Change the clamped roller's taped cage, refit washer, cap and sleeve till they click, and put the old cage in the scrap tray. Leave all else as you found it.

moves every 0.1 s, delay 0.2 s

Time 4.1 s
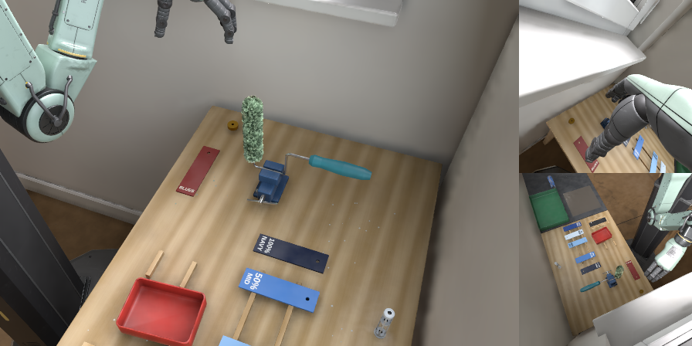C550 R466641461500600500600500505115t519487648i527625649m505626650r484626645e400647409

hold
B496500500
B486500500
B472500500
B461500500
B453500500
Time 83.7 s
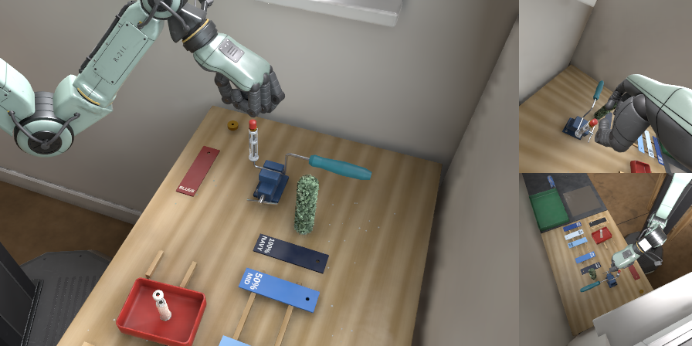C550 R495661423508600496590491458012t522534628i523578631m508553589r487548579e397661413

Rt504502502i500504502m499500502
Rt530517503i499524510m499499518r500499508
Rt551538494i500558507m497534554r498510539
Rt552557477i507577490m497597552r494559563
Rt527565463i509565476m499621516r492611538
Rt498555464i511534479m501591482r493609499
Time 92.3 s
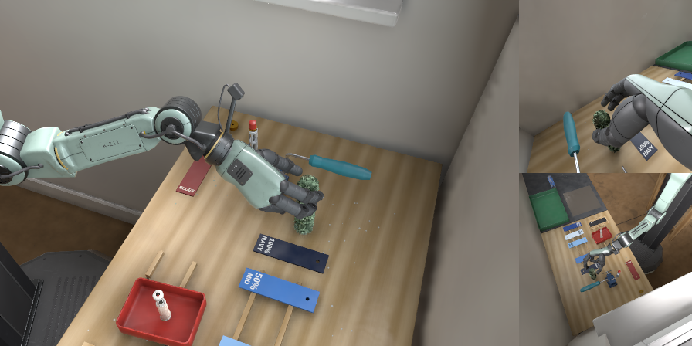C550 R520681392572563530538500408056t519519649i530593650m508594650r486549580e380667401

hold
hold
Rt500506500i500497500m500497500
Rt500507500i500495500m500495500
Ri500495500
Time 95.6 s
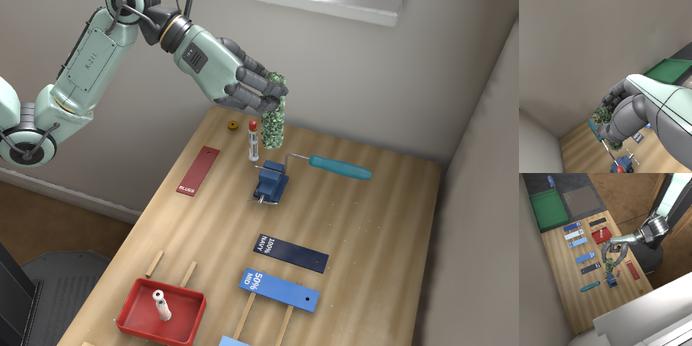C550 R501634416575562522528500404030t519531649i531580650m509581650r486551568e390664412

R486493517t503518496i498489497m499491497
R493498509
hold
R500500500
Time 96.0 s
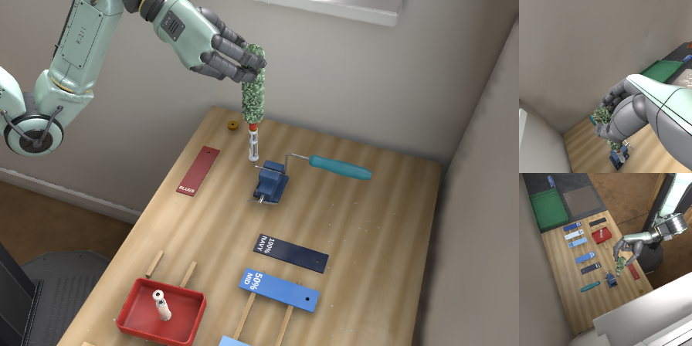C550 R494630423575563520527500404030t520530649i531580650m508580650r486551568e390663416

hold
R500499500500501500500
hold
hold
R500504500
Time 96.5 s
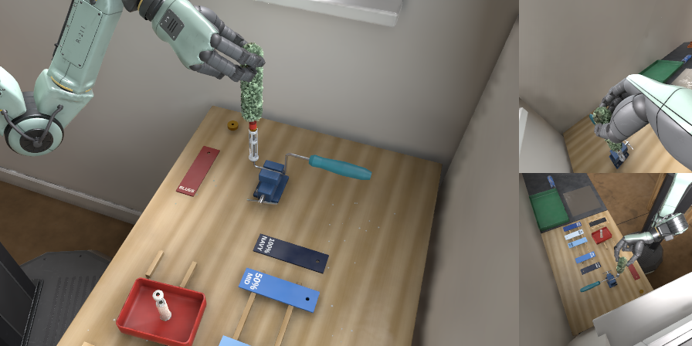C550 R494630423575563520526500403030t520530649i531580650m508580650r486551568e390663416

R500509500
R500511500
R500511500
R500511500
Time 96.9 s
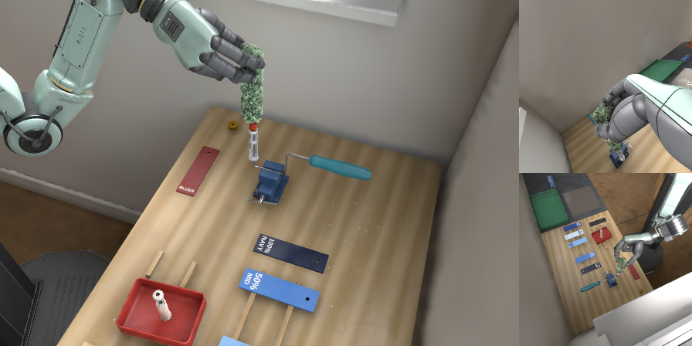C550 R494633423575563520526500403030t520530649i531580650m508580650r486551568e388664415

R500511500
R500511500
R500510500
R500509500
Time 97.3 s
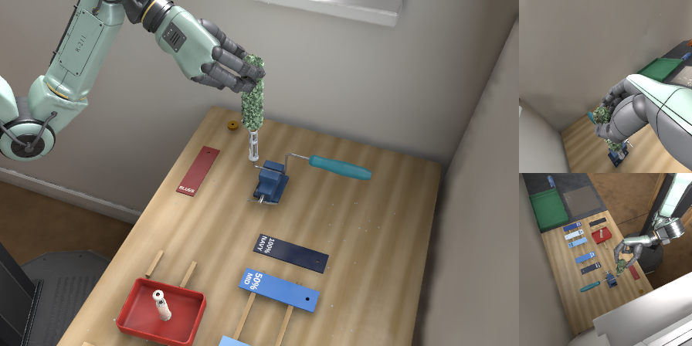C550 R494638424575563520526500403030t520530649i531580650m508580650r486551568e385665414

R500507500
R500504499
hold
R500500500
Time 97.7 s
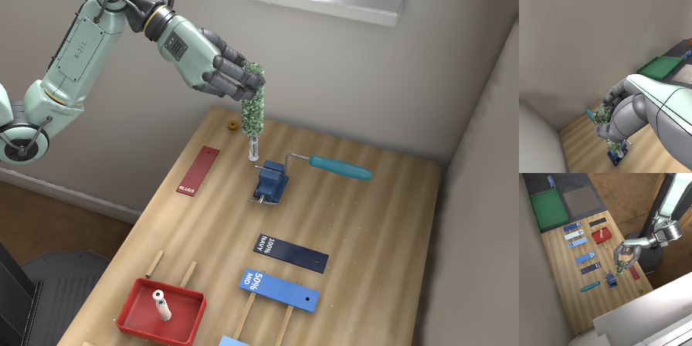C550 R494641423575563520526500403030t520530649i531580650m508580650r486551568e383666413

hold
hold
R500504500
R500509500
R499516500
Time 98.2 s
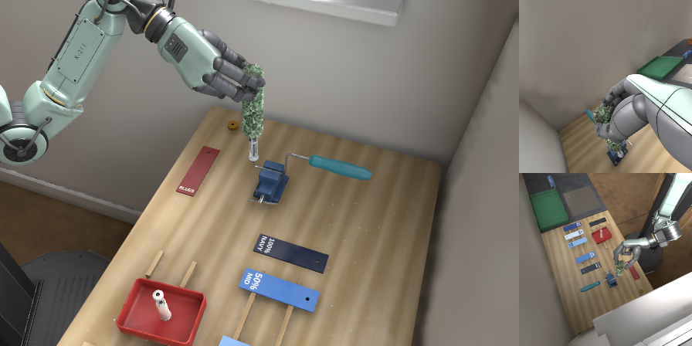C550 R494642423575563520526500403030t520530649i531580650m508580650r486551568e382666412

R499523500
R499526501
R499525501
R499523500
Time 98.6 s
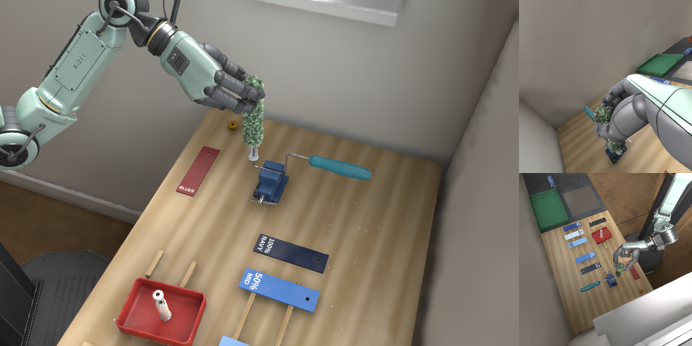C550 R494651424575563520526500403030t520530649i531580650m508580650r486551568e377667410

R499519500
R500513500
R500508500
R500504500
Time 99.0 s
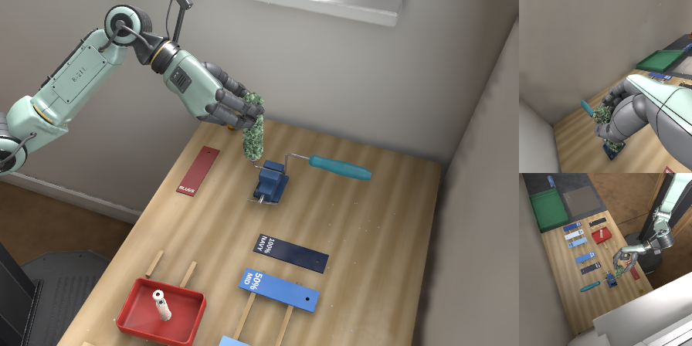C550 R494659424575563520526500403030t520530649i531580650m508580650r486551568e372668408

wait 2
Rt503532490i498482495m499486495r500500501
Rt506549479i496474490m499478490
Rt507554474i496471488m499475488
R500502500t507555473i496470488m499474488r500500499
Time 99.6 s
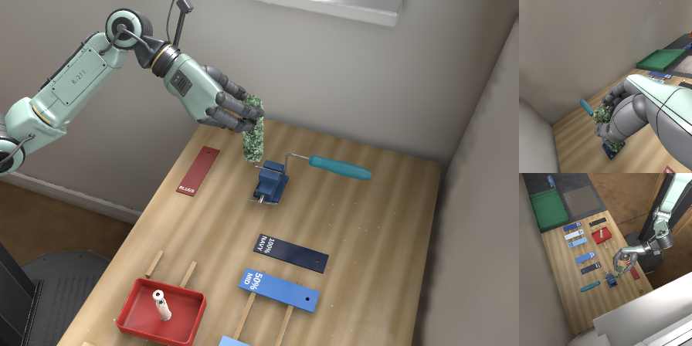C550 R494660424575563520526499403029t520531649i531579650m508580649r486551568e372668408

R500505500
R501508500
R501512500
R502516500
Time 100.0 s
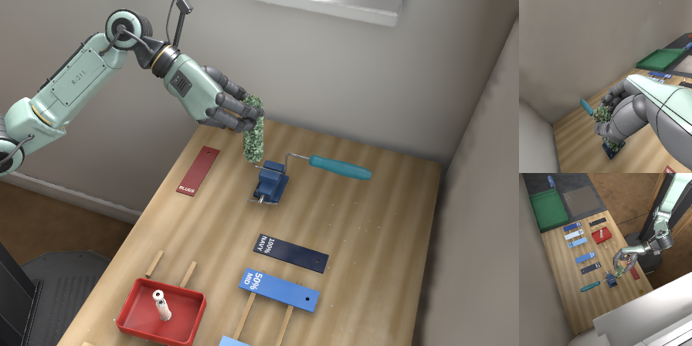C550 R494661424576562520526500403028t522532649i533579650m509579649r486551568e372668407

R503519501t505555472i494472489
R503522502
hold
R503521501
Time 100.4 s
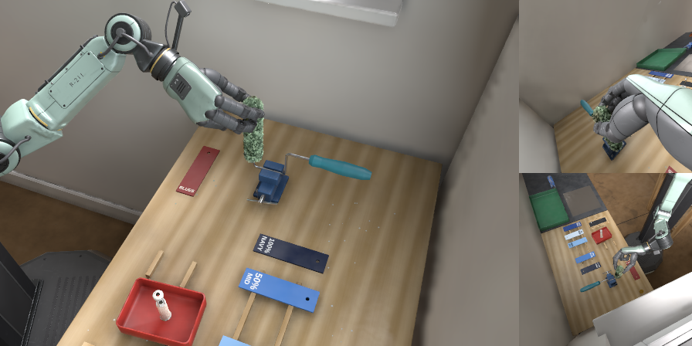C550 R494661424577560520526499403028t523532649i532579650m509580649r486551568e371668407

hold
hold
R503517501
R503514501
R503509501
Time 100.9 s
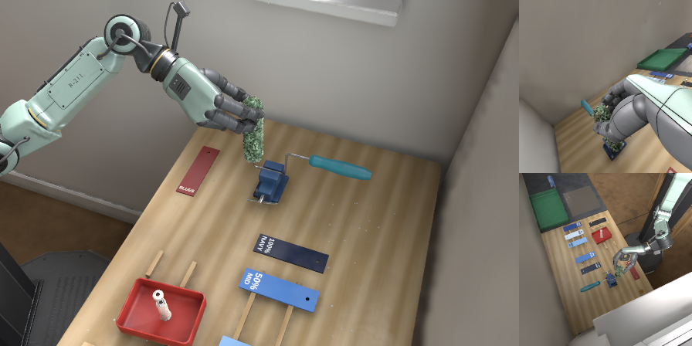C550 R494661424577561520526498404028t523532649i532579650m510580649r486551568e370669407

R502503500
R502500500
R501498500
R500498500501500501500
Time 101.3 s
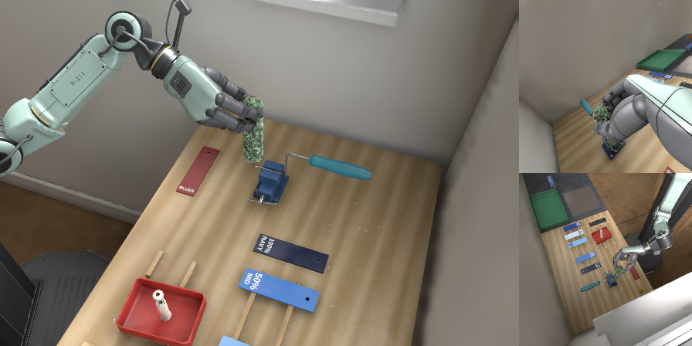C550 R494661424575563520526499403028t522532649i531579650m509580649r486551568e372668407

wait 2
Rt503530490i498485496m499486495
Rt501500500i500499500m500499500
Rt500499500i500501500m500501500
hold
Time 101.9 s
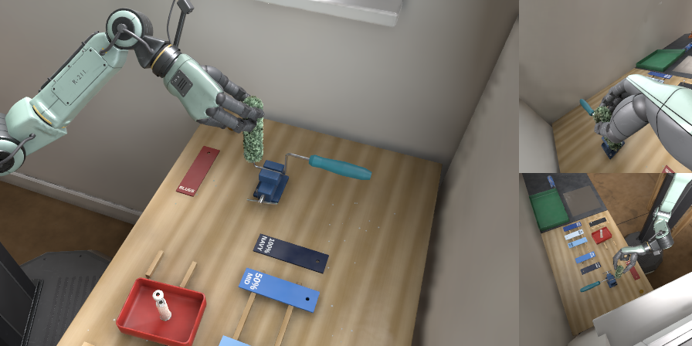C550 R494660424575563520526500403029t521531649i531580650m508580649r486551568e372668408

Rt500501500i500501500m500501500
Rt500500499i500501500
R500500500t501497500i500505500m500504500r500500501
Rt500493499i499509499m500509499r500498505
Rt499491500i500510500m500512500r500499506
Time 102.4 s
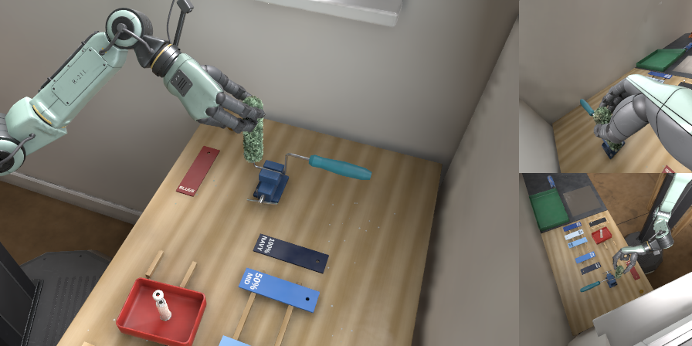C550 R494660424575563520526500403035t521529649i531582650m508582650r486551568e372668408

Rt499491500i500510500m500511500r500499506
Rt499493500i500507500m500507500r500499506
Rt499496500i500503500m500503500r500499505
R500500500m499500500r500499504
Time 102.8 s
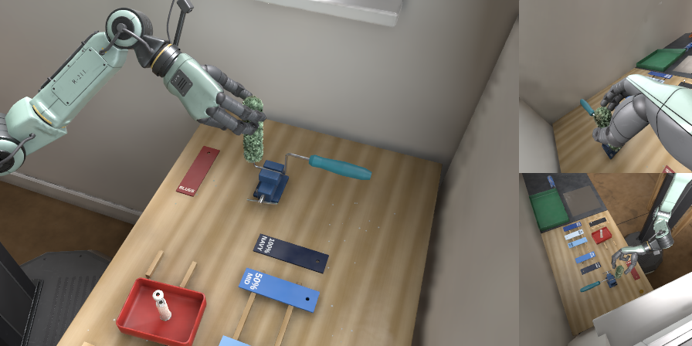C550 R494660424575563520526500403057t520519649i531594650m508595650r486550574e372668408

Rm500499500
R499498500
R496496499r500500501
R491492497t500501500
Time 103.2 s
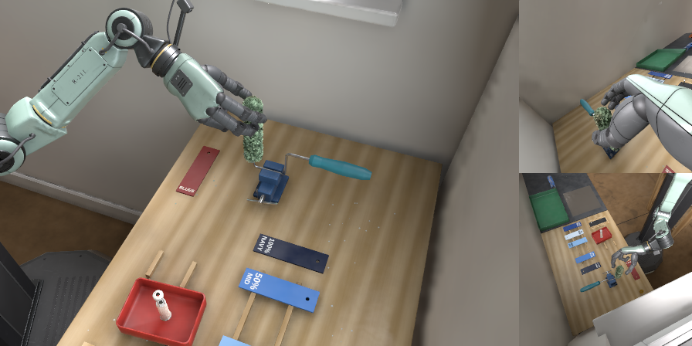C550 R494660424575563520526500403061t519516649i531596650m508596650r486549579e372668408

R485486496
R479479495
R474475493
R474475492
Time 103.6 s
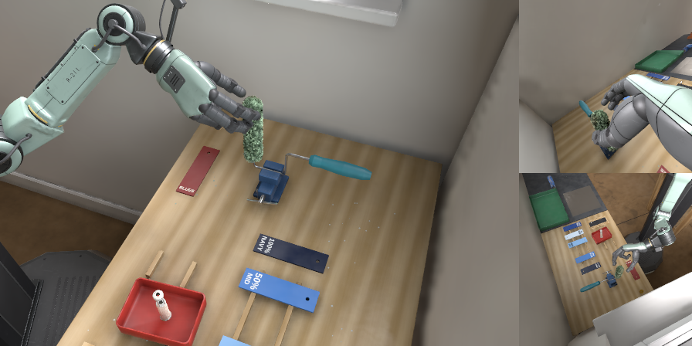C550 R490656423575563520526500403060t519516649i531596650m508596649r486549580e371668407

R478478493
R484483496
R490489498
R495494499
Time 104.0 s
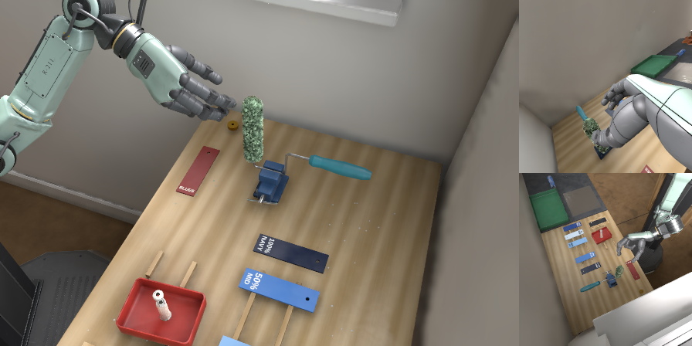C550 R478645419575563520526500403060t519517649i531596650m508596649r486549580e368669406

R498498499
hold
hold
hold
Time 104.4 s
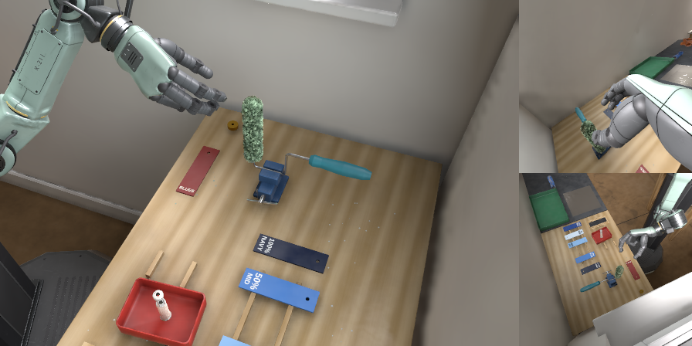C550 R476643419575563520526500403060t519517649i531596650m508596649r486549580e368669406

hold
hold
hold
hold
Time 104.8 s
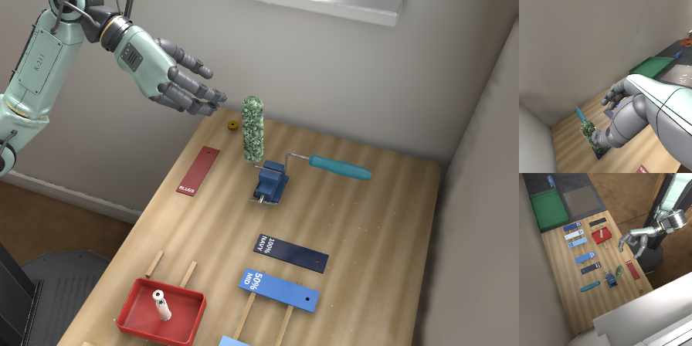C550 R476643419575563520526500403060t519517649i531596650m508596649r486549580e368669406

hold
hold
hold
hold
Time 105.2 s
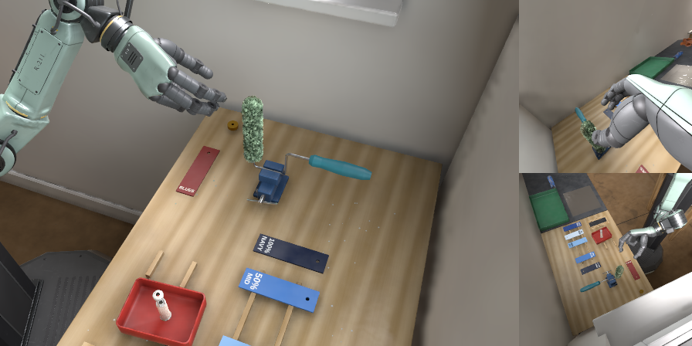C550 R476643419575563520526500403060t519517649i531596650m508596649r486549580e368669406

done
